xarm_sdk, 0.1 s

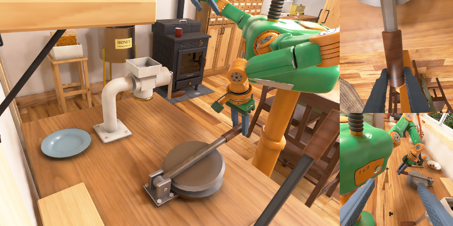R 289 -78 423, -47 77 -42, 81 57 15, 80. L 126 282 118, -25 -25 -94, 71 -71 0, 28. Camera 277 944 545, 11 -85 -52, -98 -17 7
right.set_servo_cartesian([288.8, -78.4, 422.6, 160.4, -63.3, 143.0])
right.set_gripper_position(850)
left.set_servo_cartesian([125.9, 281.5, 118.4, -179.8, 20.5, 45.0])
left.set_gripper_position(297)

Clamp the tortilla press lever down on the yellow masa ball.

right.set_servo_cartesian([287.1, -78.4, 423.2, 160.5, -63.3, 143.0])
left.set_servo_cartesian([122.4, 279.6, 115.7, -179.7, 20.7, 45.2])
left.set_gripper_position(254)
